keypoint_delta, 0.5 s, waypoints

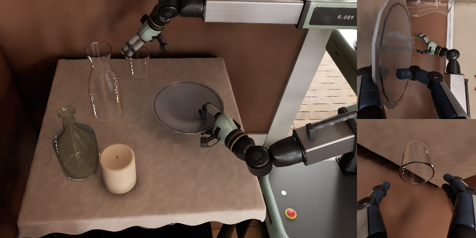R -104 690 971, -41 85 34, -64 0 -76, 110, tips 0 -65 145, 12 63 147, -12 63 147. L 91 675 670, -57 7 82, -5 -100 6, 10, tips 0 -24 114, 12 -50 146, -12 -50 146. Camera 1534, 4 74 67, 100 -5 0

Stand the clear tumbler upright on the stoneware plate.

R499535499482499479517500519t500513500i500484500m500483500 L500500500501508500500489501t500495494i500514500m500515500
